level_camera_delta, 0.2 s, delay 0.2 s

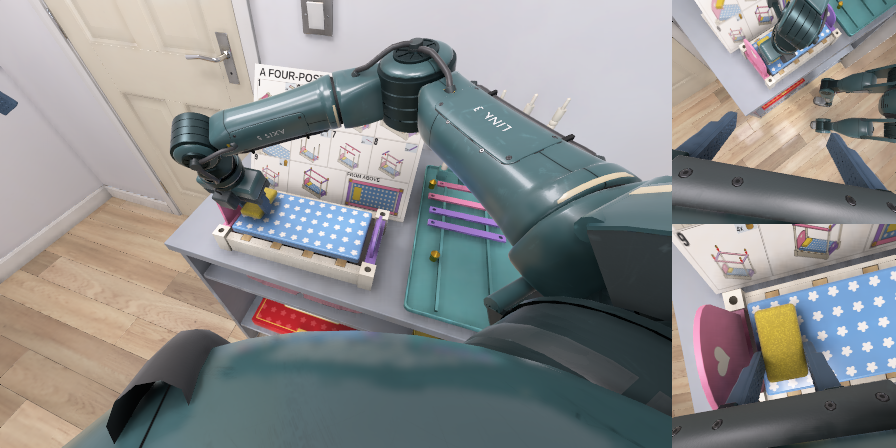R -173 402 398, 11 94 33, 95 0 -30, 47. L -366 140 251, 41 90 17, 39 0 -92, 110. Base. Head -27 49. Camera 493, 0 76 65, 100 0 0

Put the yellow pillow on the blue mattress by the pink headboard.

R499509499501499499490 L500500500 E501500
